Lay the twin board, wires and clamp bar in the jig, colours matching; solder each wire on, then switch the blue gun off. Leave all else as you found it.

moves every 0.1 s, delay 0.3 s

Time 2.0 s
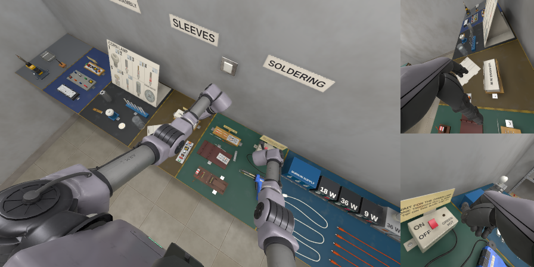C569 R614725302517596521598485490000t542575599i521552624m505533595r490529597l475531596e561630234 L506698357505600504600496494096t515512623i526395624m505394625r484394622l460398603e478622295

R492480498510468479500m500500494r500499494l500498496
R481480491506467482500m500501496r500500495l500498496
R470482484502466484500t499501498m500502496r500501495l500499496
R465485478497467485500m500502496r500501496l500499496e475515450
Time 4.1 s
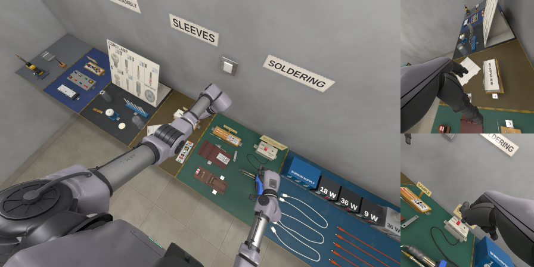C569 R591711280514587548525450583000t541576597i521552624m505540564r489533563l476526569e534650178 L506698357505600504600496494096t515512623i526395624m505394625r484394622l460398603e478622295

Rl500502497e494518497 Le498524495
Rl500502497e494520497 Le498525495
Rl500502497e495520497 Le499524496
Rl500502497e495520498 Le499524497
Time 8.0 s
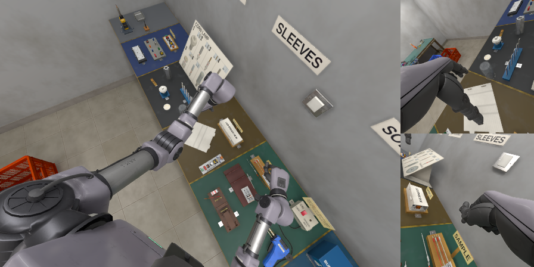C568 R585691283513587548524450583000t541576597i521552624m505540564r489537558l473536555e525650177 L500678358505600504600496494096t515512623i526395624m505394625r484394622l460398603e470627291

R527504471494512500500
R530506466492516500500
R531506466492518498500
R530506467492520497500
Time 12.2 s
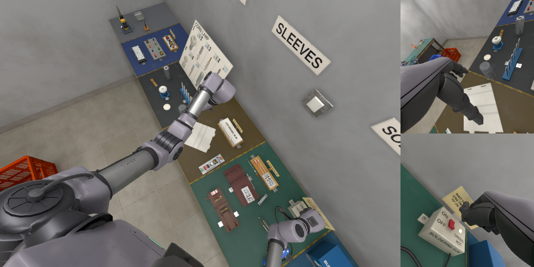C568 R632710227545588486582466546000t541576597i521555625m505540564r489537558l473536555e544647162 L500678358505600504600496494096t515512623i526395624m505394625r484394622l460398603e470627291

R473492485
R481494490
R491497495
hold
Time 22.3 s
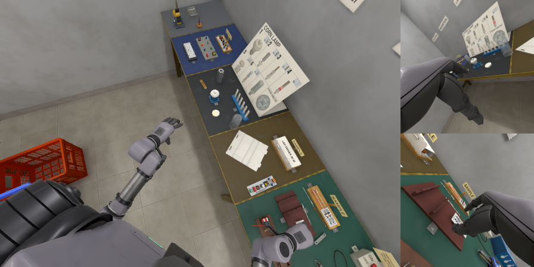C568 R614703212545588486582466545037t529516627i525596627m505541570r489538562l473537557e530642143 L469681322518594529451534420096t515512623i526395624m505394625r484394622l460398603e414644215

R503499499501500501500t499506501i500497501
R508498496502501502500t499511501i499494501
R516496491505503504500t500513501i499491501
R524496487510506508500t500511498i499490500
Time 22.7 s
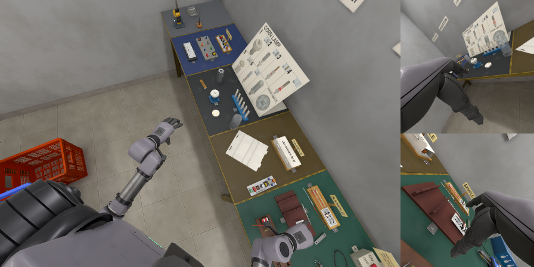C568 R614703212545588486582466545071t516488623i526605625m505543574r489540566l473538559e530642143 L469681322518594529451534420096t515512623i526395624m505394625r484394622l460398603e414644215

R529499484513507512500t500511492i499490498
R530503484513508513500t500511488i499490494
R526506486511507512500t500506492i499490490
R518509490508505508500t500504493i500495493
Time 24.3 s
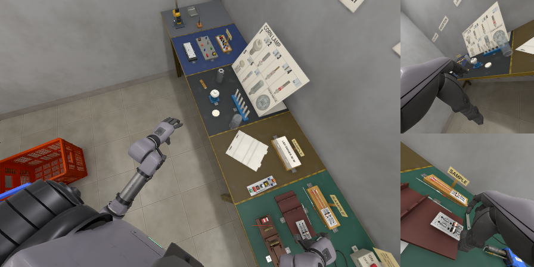C568 R631705203521598505594479525027t515518610i523576612m505543574r489540565l473537559e553634133 L469681322518594529451534420096t515512623i526395624m505394625r484394622l460398603e414644215

R499512510498500510500t500499500
R499514511497500511500
R499514510498500509500
R499512508499500506500
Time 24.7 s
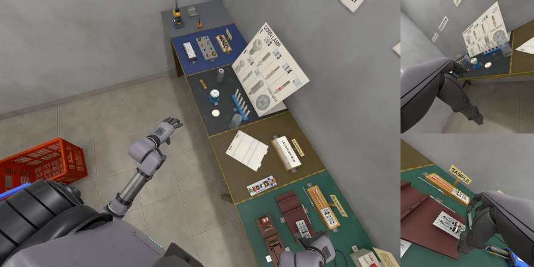C568 R631707205517599504595483525031t515515610i524578611m505543574r489540566l473537559e553636136 L469681322518594529451534420096t515512623i526395624m505394625r484394622l460398603e414644215

R499511504499500504500
R500509502
R500509501
R500507500
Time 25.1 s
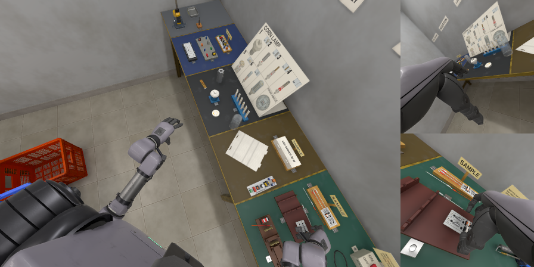C568 R630713208504600501597496525031t515515610i524578611m505543574r489540566l473537560e554639142 L469681322518594529451534420096t515512623i526395624m505394625r484394622l460398603e414644215

hold
hold
hold
hold
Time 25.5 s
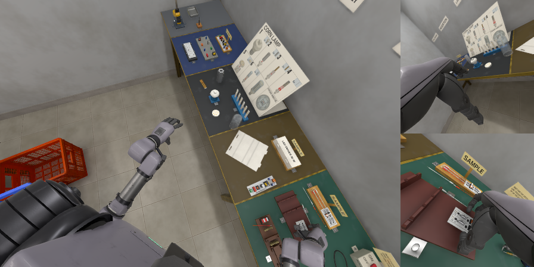C568 R630717209502600500597498525031t515515610i524578611m505543574r489540566l473537560e553641145 L469681322518594529451534420096t515512623i526395624m505394625r484394622l460398603e414644215

hold
hold
R501500499
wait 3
Rt500501499i500499499
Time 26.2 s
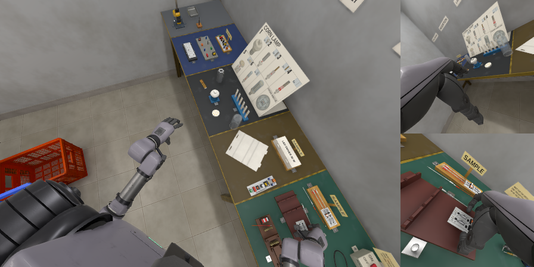C568 R630717209502600500597498525031t515515610i524578611m505543574r489540566l473537560e554641145 L469681322518594529451534420096t515512623i526395624m505394625r484394622l460398603e414644215

Rt500505499i500495499
Ri500495499
hold
Rt500504499i500496499
Ri499494500
Rt500502499i500497499m500500499
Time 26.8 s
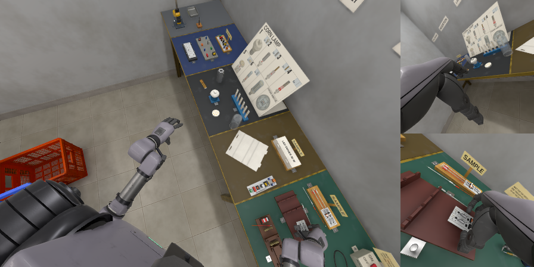C568 R630717209502600500597498525026t515518609i523575610m505543574r489540566l473537560e554641145 L469681322518594529451534420096t515512623i526395624m505394625r484394622l460398603e414644215

Rt501503499i500496498m500500497r500500497l500500498
Ri500497498
R499498500t501505500i500496499m500500497r500500497l500500497
R499494500t500505500m500500497r500500497
R500490500m500500497l500500498
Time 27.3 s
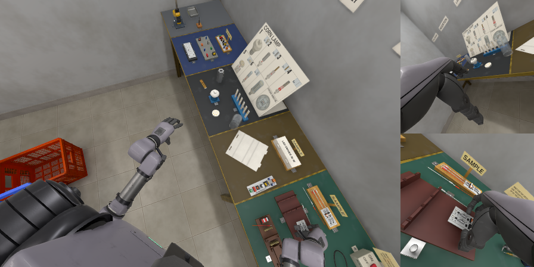C568 R630717209502600500597498525023t515520608i523572610m505543573r489540565l473537559e554641145 L469681322518594529451534420096t515512623i526395624m505394625r484394622l460398603e414644215

R501486500t500504499i500496499m500500497r500500497l500500498
R500484500m500500497r500501498
R500484500r500501498l500501498
R500489500
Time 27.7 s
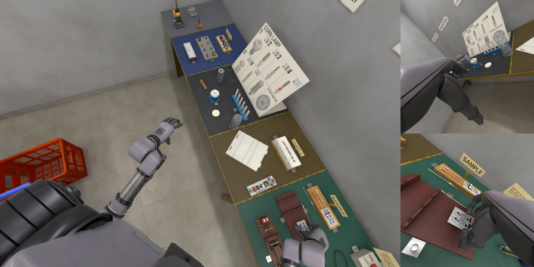C568 R630714209502600500597498525020t515522609i523571609m505543569r489540561l473537556e554640144 L469681322518594529451534420096t515512623i526395624m505394625r484394622l460398603e414644215

hold
hold
hold
R498497498499495500500
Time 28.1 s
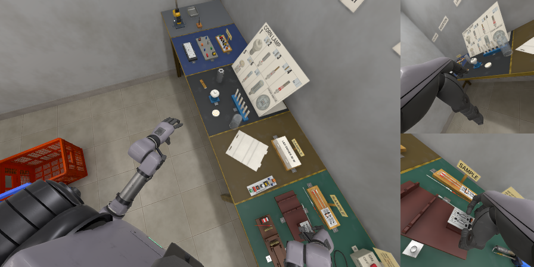C568 R630708209502600500597498525020t515522608i523571610m505543566r488541559l473538554e556638140 L469681322518594529451534420096t515512623i526395624m505394625r484394622l460398603e414644215

R495493496499490500500
R491490493498483500500
R489490492497478500500
R487490492496472500500
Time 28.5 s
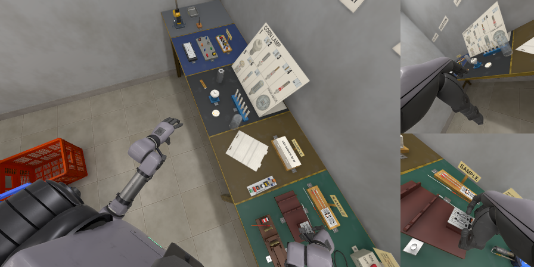C568 R629708208502600500596498530020t515522608i523571610m505543566r488541559l473538554e556637139 L469681322518594529451534420096t515512623i526395624m505394625r484394622l460398603e414644215

R487492491495470501500
R487494491494469501500
R488496493493469502500
R488497493493469502500
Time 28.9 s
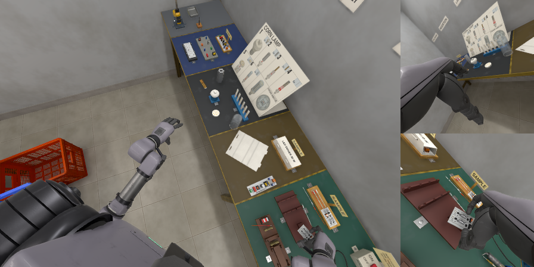C568 R625704205503600496580500560020t515522608i523571610m505543566r488541559l473538554e560628129 L469681322518594529451534420096t515512623i526395624m505394625r484394622l460398603e414644215

R489497493493469503500
R489498492494469504500
R489498493494469504500
R490499493494469505500
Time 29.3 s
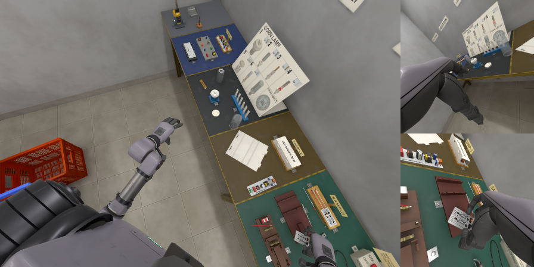C568 R620702201505599487547509588020t515522608i523571610m505543566r488541559l473538554e569617123 L469681322518594529451534420096t515512623i526395624m505394625r484394622l460398603e414644215

R490500493495470506500
R490499493496469506500
R490499492497468507500
R490500492498469507500
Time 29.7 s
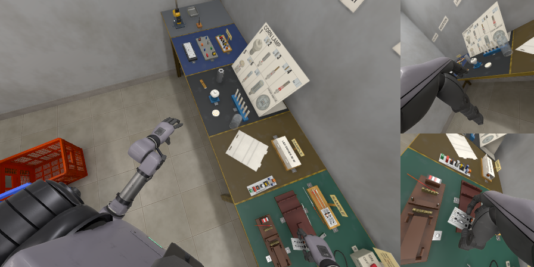C568 R615702198507598481504518598020t515522608i523571610m505543566r488541559l473538554e581606122 L469681322518594529451534420096t515512623i526395624m505394625r484394622l460398603e414644215

R491500493499469507500
R490500493500469507500
R490501492501469508500
R489502491502469508500
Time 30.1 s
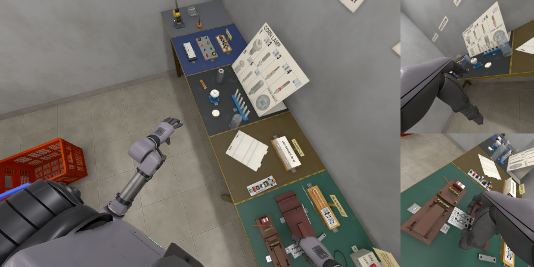C568 R611702195507598481459520589020t515522608i523571610m505543566r488541559l473538554e589600126 L469681322518594529451534420096t515512623i526395624m505394625r484394622l460398603e414644215

R490502491502469507500
R490502491503469506500
R489503491504469505500
R489505491504469505500
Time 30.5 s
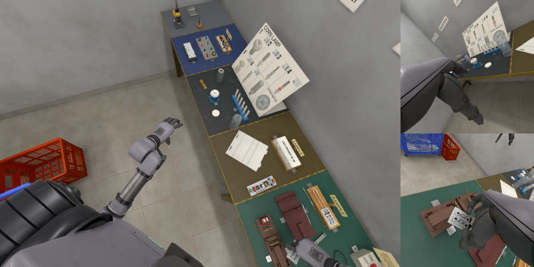C568 R606702191504599486423512563020t515522608i523571610m505543566r488541559l473538554e590605129 L469681322518594529451534420096t515512623i526395624m505394625r484394622l460398603e414644215

R489506491504469504500
R488508491504469503500
R488510490504470503500
R489513491503473502500
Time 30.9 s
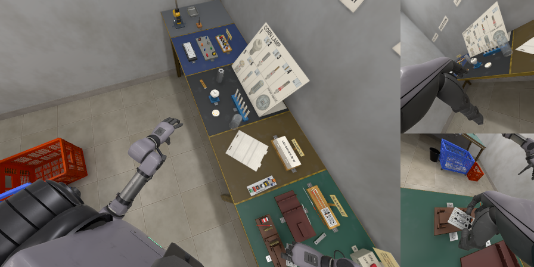C568 R602704188502600493403503523020t515522608i523571610m505543566r488541559l473538554e586613132 L469681322518594529451534420096t515512623i526395624m505394625r484394622l460398603e414644215

R491515493502477501500
R493516496501486500500
R497514498500494500500
R500508499
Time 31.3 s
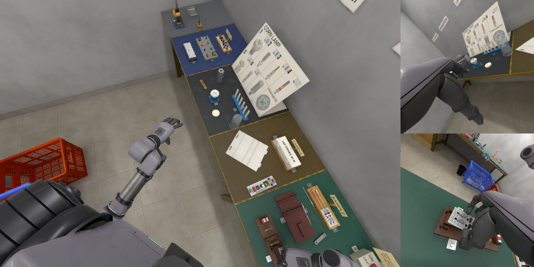C568 R597708184500600500402500482020t515522608i523571610m505543566r488541559l473538554e578623135 L469681322518594529451534420096t515512623i526395624m505394625r484394622l460398603e414644215

hold
R500500500
hold
hold
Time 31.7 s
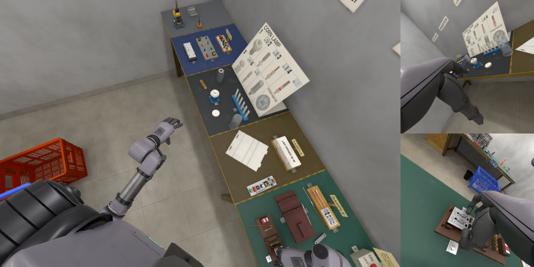C568 R596713184499600500404499473020t515522608i523571610m505543566r488541559l473538554e573630139 L469681322518594529451534420096t515512623i526395624m505394625r484394622l460398603e414644215

hold
R499503500499500500500
R498507500
R498509500
R499508499
hold
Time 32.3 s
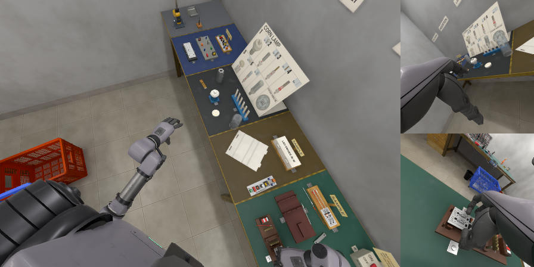C568 R596713183499600499404499474020t515522608i523571610m505543566r488541559l473538554e572630139 L469681322518594529451534420096t515512623i526395624m505394625r484394622l460398603e414644215

R499502500
hold
R500500500
Rm500501499r500501500l500501499
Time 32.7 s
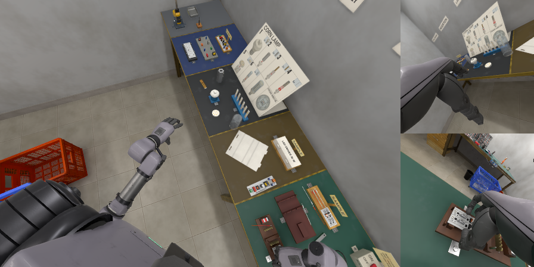C568 R595716183499600499404499474021t515522608i523570609m505543566r488541559l473538554e570633141 L469681322518594529451534420096t515512623i526395624m505394625r484394622l460398603e414644215

Rt501501500i500499500m500500501r500500501l500500501
Rt501497501i501504501m500500505r500499505l500499504
Rt501493501i501508501m500499507r500498507l500499505
Rt500493501i501508501m500500506r500499506l500499505
Rm500500504
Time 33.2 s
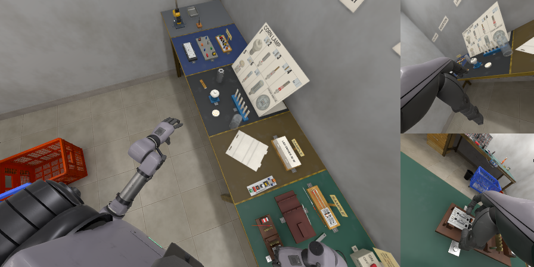C568 R595716183499600499404499474021t515521608i523570609m505544567r488541559l473539554e570633141 L469681322518594529451534420096t515512623i526395624m505394625r484394622l460398603e414644215

hold
hold
hold
hold
R500498500
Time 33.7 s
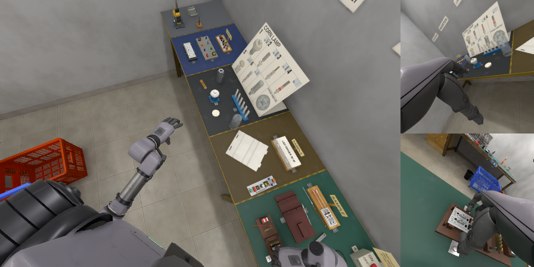C568 R595716183499600499404499474032t515514610i524579611m505543574r489540566l473537560e570633141 L469681322518594529451534420096t515512623i526395624m505394625r484394622l460398603e414644215

R500494500
R500488500
R500481502
R499476504
R499477505
R498482504
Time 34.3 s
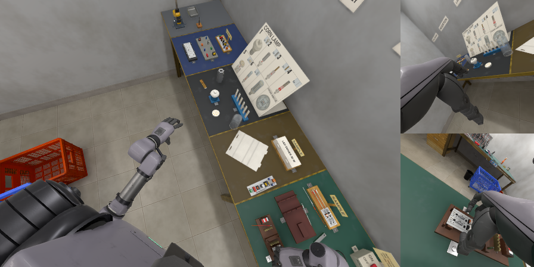C568 R595714183500600499404499474032t515514610i524579611m505543574r489540566l473537560e571631140 L469681322518594529451534420096t515512623i526395624m505394625r484394622l460398603e414644215

R499489503
hold
hold
hold
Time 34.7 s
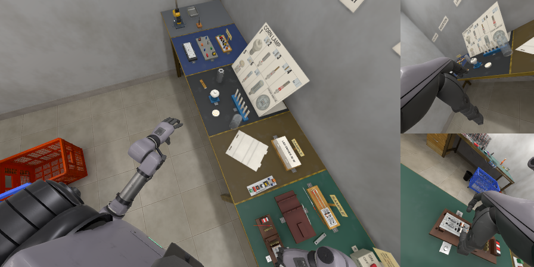C568 R595705185500600499404500474032t515514610i524579611m505543574r489540566l473537560e576624135 L469681322518594529451534420096t515512623i526395624m505394625r484394622l460398603e414644215

R498499503501504499500t500504499i500496499
R495497506501509498500t500507499i499492499
R492495510502516497500t500510499i499490499
R490496513504522495500t500510500i499489500
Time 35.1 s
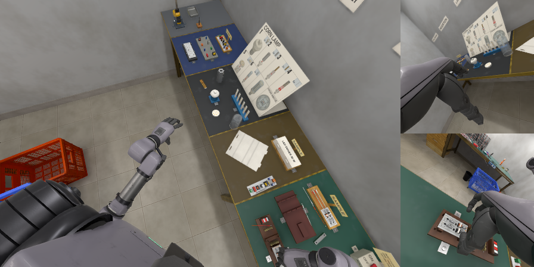C568 R595704185500600499403499474032t515514610i524579611m505543574r489540566l473537560e577624135 L469681322518594529451534420096t515512623i526395624m505394625r484394622l460398603e414644215

R488497513506526494500t500510500i499489500
R488498512508528493500t500507500i499495500
R489498512509529492500t500505500i500496500
R490499511510529493500t500496499i500498499
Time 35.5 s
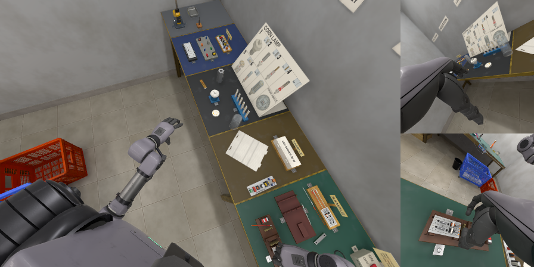C568 R591702190506600502400506499015t515525609i523566610m505543574r489540566l473537560e579618130 L469681322518594529451534420096t515512623i526395624m505394625r484394622l460398603e414644215

R490500511511529495500t501501497i499490496m500500498r500500498l500501498
R491500511512529496500t500498500i500499500m500501500r500501500l500501500
R491500510512529497500t500503500r500500501
R491500510512530499500t500502500i500501501r500500501l500500501
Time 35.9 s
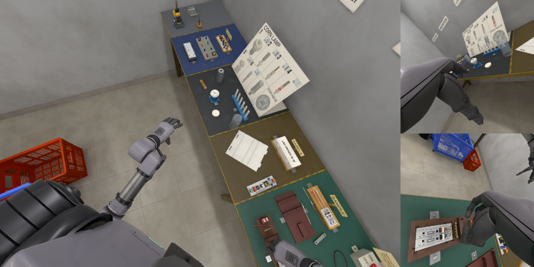C568 R587701195518598509410513540008t515529608i522561609m505543574r489540566l473537560e582605122 L469681322518594529451534420096t515512623i526395624m505394625r484394622l460398603e414644215

R491501510511529502500t500503500i500502500
R492501511511529504500m500499500
R492502511510530506500i500502501
R492502511509529508500
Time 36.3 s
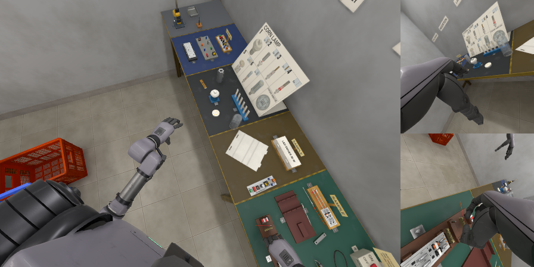C568 R584701199526595515434506575006t516531608i522559609m505544574r489540566l473538560e573603115 L469681322518594529451534420096t515512623i526395624m505394625r484394622l460398603e414644215

R492503512508529509500
R493504512507529510500
R492506511507528511500
R492507511506528511500
